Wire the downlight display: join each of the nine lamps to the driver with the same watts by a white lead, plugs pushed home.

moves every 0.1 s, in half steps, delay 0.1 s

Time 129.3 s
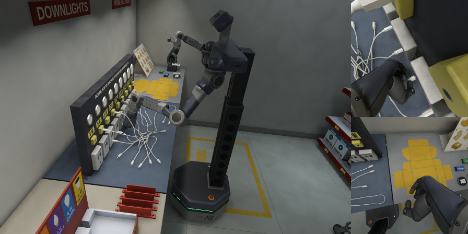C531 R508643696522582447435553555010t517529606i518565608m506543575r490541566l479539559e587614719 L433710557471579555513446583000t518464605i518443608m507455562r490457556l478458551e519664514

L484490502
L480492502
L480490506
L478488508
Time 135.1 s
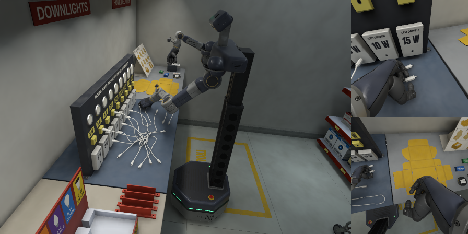C531 R508643696522582447435553555010t517529606i518565608m506543575r490541566l479539559e587614719 L458719642495588547599500511010t518471606i517435608m507456574r490460566l479461559e507660546

hold
hold
Lt500501501
hold
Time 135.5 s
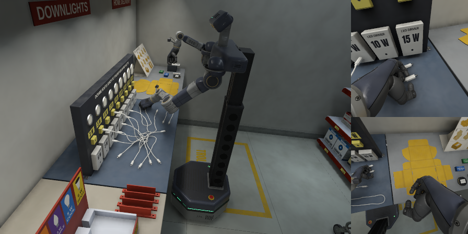C531 R508643696522582447435553555010t517529606i518565608m506543575r490541566l479539559e587614719 L458720642495588547599500512010t518471606i518435607m507456574r490460566l479461559e507660547

Lt500496501i501504501
L502502498
Lt500496500i501505500
Lt499497500i500505500
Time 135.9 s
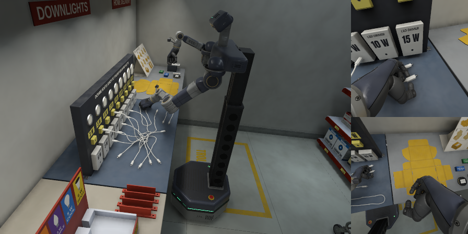C531 R508643696522582447435553555010t517529606i518565608m506543575r490541566l479539559e587614719 L458719642495588547599500511006t518468607i518438608m507456574r490460566l479461559e507660547

Li500505500
Lt499498500i500502500
Lt501492495i502509495m500500499r500499499l500500499
Lt502482489i504517488m500500497r500500497l500500497
